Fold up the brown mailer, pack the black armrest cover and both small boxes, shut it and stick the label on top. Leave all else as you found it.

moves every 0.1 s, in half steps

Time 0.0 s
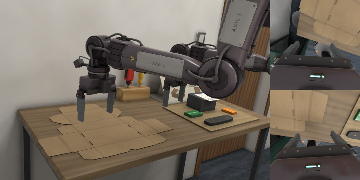C517 R547593522500600500564500577110e631535487 L476586451500600500564500577110e553535404

R502498500 L502498500
B501504497
B505515490
B509530481
R494500494 B513541473
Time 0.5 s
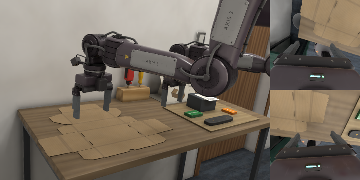C517 R545593520500600500567501574110e627535482 L470586452500600499567501574110e547535402

B515547469
B515548469
B514542472
B511532478
B506518487
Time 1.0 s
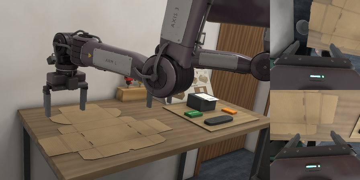C517 R532593514501600500574499567110e611535468 L451587453501600500575499567110e523535396

hold
B500499500
B500500500
B500502499
B501504498
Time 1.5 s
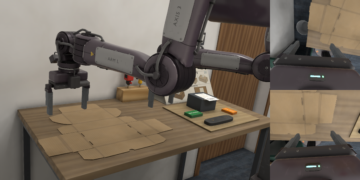C517 R533593514500600500575500566110e610535467 L452586454500600500575500566110e521535396

B501505497
B502506497
B502506496
B502507495
B502507495
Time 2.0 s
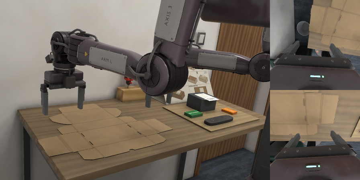C517 R531593513500600500576500565110e608535465 L449586455500600500576500565110e518535396

B502508495
B502508495
B503509494
B503509494
B503510494
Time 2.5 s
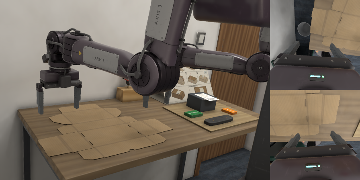C517 R529593512500600500577500564110e605535462 L445586455500600500577500564110e513535395

B503510494
B503510493
B503510493
B503510493
B503510493
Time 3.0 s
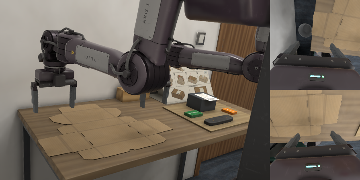C517 R526593511500600500579500562110e601535459 L441586457500600500579500562110e507535394

B503510493
B503510494
B503510494
B502509494
B502509494
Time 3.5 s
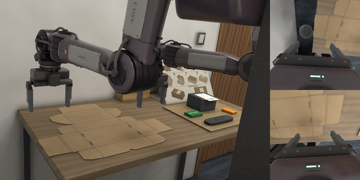C517 R523593510500600500580500560110e597535456 L437586458500600500580500560110e502535394

B502508495
B503508495
B502507495
B502506495
L502498498 B502506496
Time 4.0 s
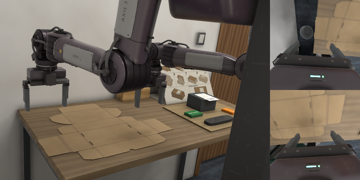C517 R521593509500600500581500558110e594535454 L434586459500600500581500558110e498535394

B502505497
B501504498
B501503498
B501503498
hold
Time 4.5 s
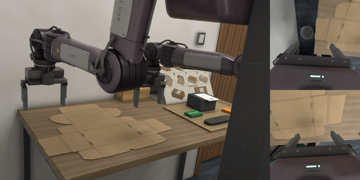C517 R520593509500600500582500557110e592535453 L432586459500600500582500557110e495535394

hold
hold
hold
hold
hold
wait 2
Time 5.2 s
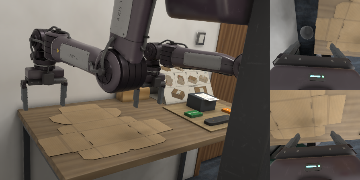C517 R520593509500600500582500557110e592535453 L432586459500600500582500557110e495535393

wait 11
R498496502502500500500
R487490509506500502500
R470482522513498507500
R449472532521496512500
R433460539527496516500
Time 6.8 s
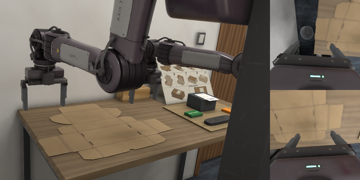C517 R513589514495599510581498558110e591535458 L432586459500600500582500557110e495535394

R419450542531496520500e495492562
R407442537532494525500e496486574
R404440529532490529500e496480580
R405440515528486532500e496474582
R414448501520484532500e498468584
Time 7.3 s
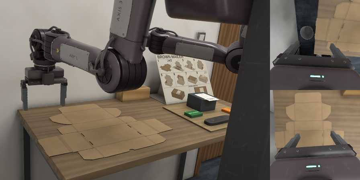C517 R488574522471589536577499564110e591531478 L432586459500600500582500557110e495535393

R429460488514484529500e499460586
R449480480506482525500e503452585
R476498478497484518500e508446583
R504516480489486509500e510440577
R531530488484490501500e513438571
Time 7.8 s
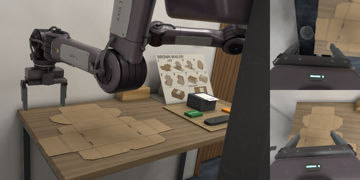C517 R477571518450580533566511574110e592517501 L432586459500600500582500557110e495535393

R556540498478498494500e515436563
R578544508477504486500e518438554
R589542515477510482500e517440545
R593536519477514480500e515446537
R590528523481516481500e514454529
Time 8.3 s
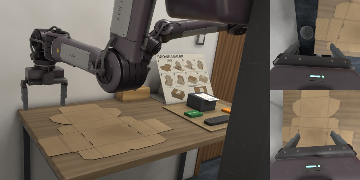C517 R496582521461590519572517567110e598501515 L432586459500600500582500557110e495535393

R581520520485516483500e512460523
R565514515489514485500e507470517
R545508510493510489500e503480510
R526504506494506494500
hold
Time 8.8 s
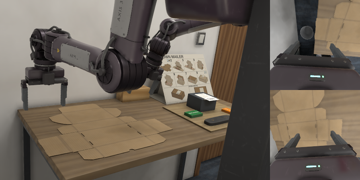C517 R512586526474596513581514557110e601493519 L432586459500600500582500557110e495535393

hold
hold
hold
R500498496
R502496494
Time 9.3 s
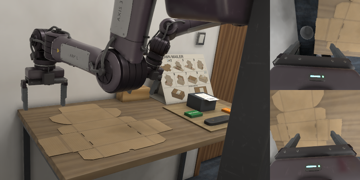C517 R512586526474596513581514557110e601493519 L432586459500600500582500557110e495535393

hold
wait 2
L500498500
L499492510502500502500
L500486526504500506500
L499478542503502510500
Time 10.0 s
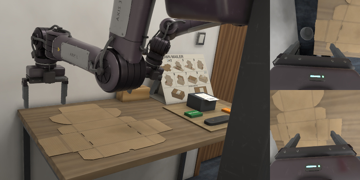C517 R512586525474596513581514557110e601493519 L432585462498600501582501557110e494535394

L502470556505502514500
L505462571509502517500
L508454579511502519500
L513450587512502521500
L523450592514504523500
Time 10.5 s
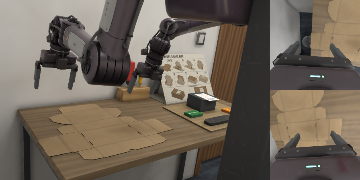C517 R512586525474596513581514557110e601493519 L433574482481598509582511556110e485533398

L529450593516506523500
L535452587516510525500e448478524
L540458579516512525500e440474521
L545470568516514521500e442472522
L548482556517516519500e442468520
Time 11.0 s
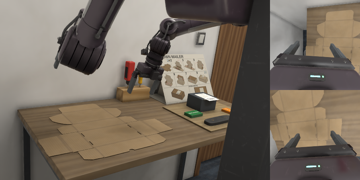C517 R512586525474596513581514557110e601493519 L443563506461589525583523551110e471527403

R500498498 L546490550521516514500e439462515
L542496547528516504500e437458511
L539506537529516494500e435454505
L537520517523514484500e438452499
L533532493514512477500e442450496
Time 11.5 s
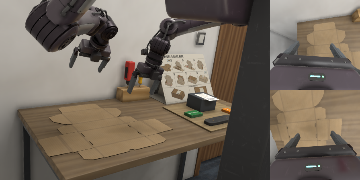C517 R512586525474596513581514557110e601493519 L455564517464579549589514544110e453515404

L527544468504508472500e448450492
L516550449496502470500e453450490
L507552434490496471500e459452489
L500550424484492473500e465456489
L494546421482490475500e471462490
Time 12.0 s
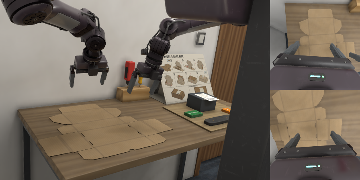C517 R512586525474596513581514557110e601493519 L458578503485588545589493544110e440502400

L490538423480488476500e477466490
L489530429481486481500e483472493
L491522441485488487500e486478495
L493516455489490491500e492484499
L496508472492494493500e496490502
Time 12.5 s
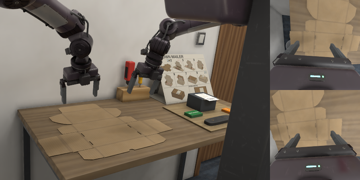C517 R512586525474596513581514557110e601493519 L455586486495595531582486556110e435494397

L499502486
L500500494498500500500
hold
hold
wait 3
L502496498
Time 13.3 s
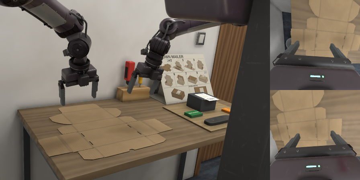C517 R512586525474596513581514557110e601493519 L455586485496596529581486557110e435494397

hold
hold
hold
R502504498 L502504498
R502516498e496518500 L502516498e502518504
R500532498e496534500 L502532496e502534504
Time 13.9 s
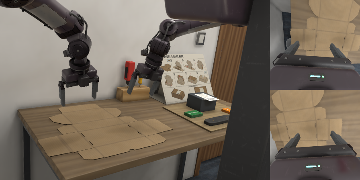C517 R512588525474596513581514557110e601495518 L455588485496596529581486557110e435495397

R500544498e494542500 L500544496e502544504
R500546498e494544500 L500546498e502544506
R502546498e496546500 L502546498e504546506
R502540498e496542500 L502538500e502544504
R502536498e496540500 L502536498e502542504
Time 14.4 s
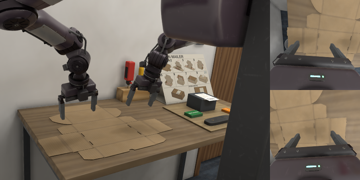C517 R512600525474596513581514557110e601507518 L455600485496596529581486557110e435507397

R502538498e496540500 L502538498e502540504
R502538498e496540500 L502538498e502540506
R500532498e496538502 L502532498e500538504
R500518498e498530504 L500518498e498530504
hold
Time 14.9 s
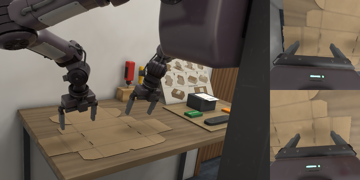C517 R512609525474596513581514557110e601517519 L455609484496596529581486557110e435517397

hold
hold
hold
hold
R499506514502500500460 L491506509500500500460
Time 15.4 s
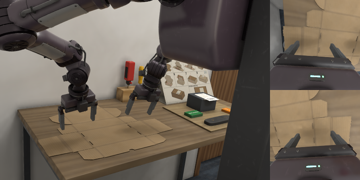C517 R512609525474596513581514557110e601517519 L455609484496596529581486557110e435517397

R494512532502500498460 L478512520500500502460
R490518549502500498460 L463518533498500502460
R485522563502500498460 L455522543498500502500
R485524569502500496460 L450524546498500504460
R487524569502500496464 L450526546498500504460
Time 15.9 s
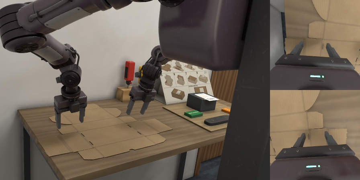C517 R508615540477596515581511557061e593518518 L444615494494596527581489557074e438519406

R489526565502500498500 L453526542498500504466
R490528557504500498500 L457528537
R493528538e451504490 L472528524
R497528516 L487528511
R498524502 L500526502
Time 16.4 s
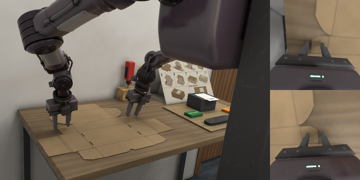C517 R505623553478596516581509558040e582520516 L435623503493596526581491557040e444521418

R498522494 L508522501
R493510491 L510510503
R489506489 L513508507
R485506487 L517506509500500500500
R483502485 L521502512502500496500
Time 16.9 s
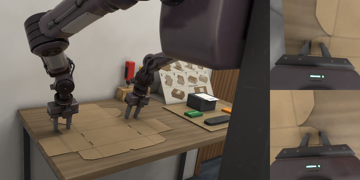C517 R504625552479596518582507557041e579521515 L436625504490596525581493558041e447523420

R487492487493498510500 L517494509507500490500
R495482492489500517500 L512482505511500483500e485494485
R496472494484500523500 L510472505516500477500e480490474
R495466492482500527500 L512464503520502473500
R491460487480500531500 L516460503522502470500
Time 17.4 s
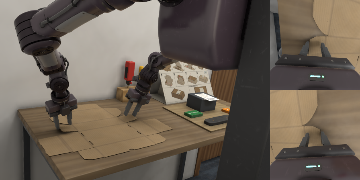C517 R503621551466594508579525556040e587521517 L437621505504594534579476556041e442521414

R485458485480498531500 L519458510522500470500
R474462478482498527500 L531462518518500475500
R462470471486500519500 L542470527514502481500
R447480460489498515500 L557478537511502483500
R436494451491498513500e468510496 L569492545509502485500
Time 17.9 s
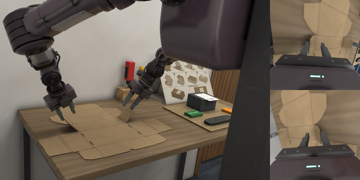C517 R499611549450586498574544551041e593520517 L440611507519587546573456553041e440521408

R430516446491496509500 L575516548
R437544453 L569542545
R455566464 L552566532
R454542476 L539546535
R476528476 L531530514
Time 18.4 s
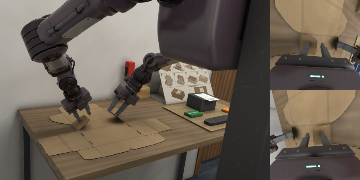C517 R482618539446584493571550550040e582525514 L456618520525584548570451551040e447526418

R494526475 L526524500504500500500
R499516484 L516516497
R500504494 L506504498
R498474498500500496500 L504474500498500502500e490484503
R500440498503500492500 L504442498496500506500e472472494
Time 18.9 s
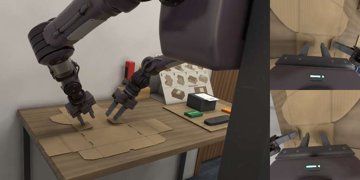C517 R481619536447584494571549551040e580525512 L459619520524584548571451550040e449527419

R506430494507502492500 L503432490493500510500
R521448482509500489500 L508448473491500511500
R545468457511500483500e531482514 L523466442489500515500
R571486435514500481500e547488510 L535486410486500519500
R595508435514500481500e560498503 L529510390486500519500
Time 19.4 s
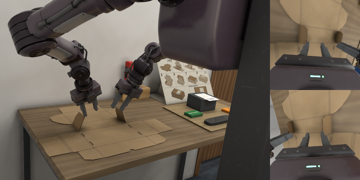C517 R491607528458591503577534554040e591520517 L463607508512591540577466554040e441522409

R606526446511500483500e564502497 L515526383489500517500
R612538454509500485500e565502493 L505536380489500515500
R614540459509500485500e565498491 L499540380489500515500
R614540459509500485500e563498489 L497542377489500515500
R609538460509500487500e559496487 L499538382491500513500
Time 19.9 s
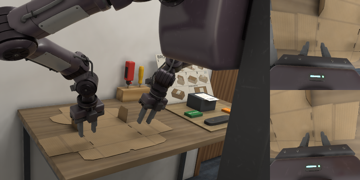C517 R521616515472595512581516557040e610520515 L465617475498595530580484557040e437521390

R591532467509498489500 L499530404493500510500
R566522477507498492500 L499522432493500508500
R535512489502500496500 L501512464
R510504497
hold
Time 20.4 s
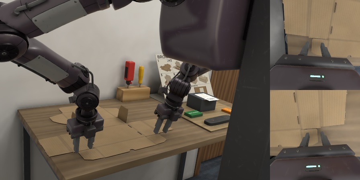C517 R536622510478596516581509558040e619519513 L465621460492596526581491558040e436520381

L500500500
hold
hold
R502508496 L502510496500502500500
R502520494500502500500 L500520496
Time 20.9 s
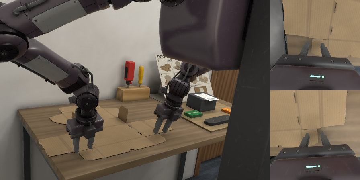C517 R536622510478596516581509558040e619519513 L465622460492596526581491558040e436520382

R500522494 L502520498
R496516494 L508516501
R490508493 L512510505
R487506489 L515506507
R483504487 L517504509
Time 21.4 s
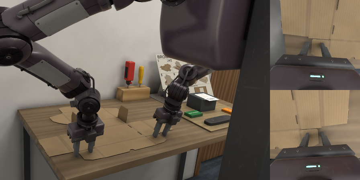C517 R536625509479596518582507557041e616521512 L465625460491596525581493558041e437522383

R481500486 L519502510
R487492489493498510500 L515492509507500490500
R494482494489500517500 L512482505511500483500
R496472494484500523500 L510472503518500477500
R495466492482500527500 L512466503520500473500
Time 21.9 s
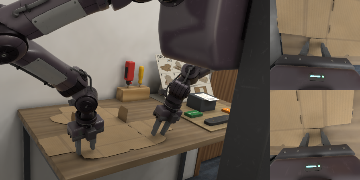C517 R534623508473595512581516556040e621519512 L467624461498596529581485557041e436520379

R491462489480498531500e540470497 L513462507522500470500e489468463
R485460487480498531500 L517460511522502470500
R471462480482500527500 L529462518518502473500
R460468471486500521500 L542468527516500479500
R447476462489498517500 L555476536511500483500
